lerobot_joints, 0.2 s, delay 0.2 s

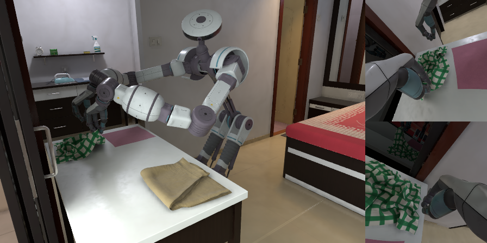R joints 98 44 -67 98 45 -82 60, 850 -215 981, 0 -1 -100, 98 -20 0, 0, tips 21 52 153, 30 66 155, 6 63 154. L joints 87 28 -44 84 72 -80 -22, 838 71 982, 0 -1 -100, -47 88 -1, 0, tips 23 -51 151, 31 -70 154, 6 -67 152. Torso joints 437. Base. Camera 1135 1309 1394, -51 -80 -30, -84 55 -3
{"right_j1.pos": 97.8, "right_j2.pos": 44.1, "right_j3.pos": -66.9, "right_j4.pos": 97.7, "right_j5.pos": 44.9, "right_j6.pos": -82.2, "right_j7.pos": 59.9, "right_grip.pos": 0, "right_thumb_x.pos": 20.7, "right_thumb_y.pos": 51.6, "right_thumb_z.pos": 152.8, "right_index_x.pos": 30.3, "right_index_y.pos": 65.7, "right_index_z.pos": 154.7, "right_middle_x.pos": 5.5, "right_middle_y.pos": 63.2, "right_middle_z.pos": 154.1, "left_j1.pos": 86.6, "left_j2.pos": 28.0, "left_j3.pos": -43.5, "left_j4.pos": 84.4, "left_j5.pos": 72.0, "left_j6.pos": -79.5, "left_j7.pos": -22.0, "left_grip.pos": 0, "left_thumb_x.pos": 23.2, "left_thumb_y.pos": -50.9, "left_thumb_z.pos": 151.2, "left_index_x.pos": 30.7, "left_index_y.pos": -69.9, "left_index_z.pos": 153.6, "left_middle_x.pos": 6.2, "left_middle_y.pos": -67.2, "left_middle_z.pos": 151.9, "t1.pos": 436.8, "forward.pos": 0.0, "left.pos": 0.0, "turn_left.pos": 0.0}

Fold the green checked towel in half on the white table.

{"right_j1.pos": 95.9, "right_j2.pos": 47.0, "right_j3.pos": -66.2, "right_j4.pos": 99.0, "right_j5.pos": 49.5, "right_j6.pos": -73.6, "right_j7.pos": 47.9, "right_grip.pos": 4, "right_thumb_x.pos": 20.8, "right_thumb_y.pos": 46.5, "right_thumb_z.pos": 152.8, "right_index_x.pos": 30.4, "right_index_y.pos": 68.9, "right_index_z.pos": 154.8, "right_middle_x.pos": 5.6, "right_middle_y.pos": 68.5, "right_middle_z.pos": 154.0, "left_j1.pos": 86.6, "left_j2.pos": 27.9, "left_j3.pos": -43.5, "left_j4.pos": 84.3, "left_j5.pos": 72.0, "left_j6.pos": -79.5, "left_j7.pos": -22.0, "left_grip.pos": 0, "left_thumb_x.pos": 23.8, "left_thumb_y.pos": -68.1, "left_thumb_z.pos": 144.3, "left_index_x.pos": 29.3, "left_index_y.pos": -57.5, "left_index_z.pos": 148.5, "left_middle_x.pos": 6.5, "left_middle_y.pos": -65.6, "left_middle_z.pos": 150.8, "t1.pos": 436.8, "forward.pos": -0.1, "left.pos": -0.1, "turn_left.pos": 0.0}
